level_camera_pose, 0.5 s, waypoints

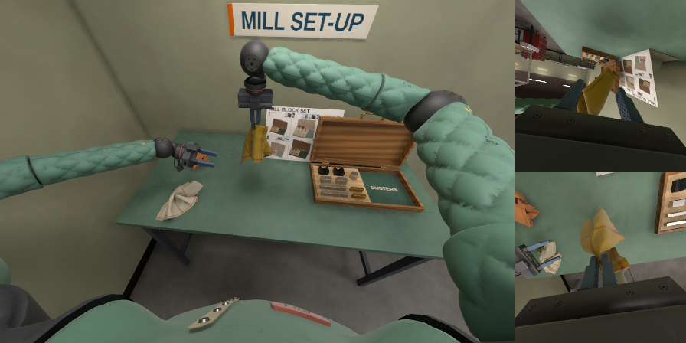R -5 353 562, 0 100 0, 100 0 -5, 8. L -197 533 559, 94 35 3, -4 0 100, 59. Base. Head 3 47. Camera 1586, 0 74 67, 100 0 0
R499588390500600500600500495008 L451633390594535503496500600059 B500500500 E500500

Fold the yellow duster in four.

R499576389500600500600500495005 E501499
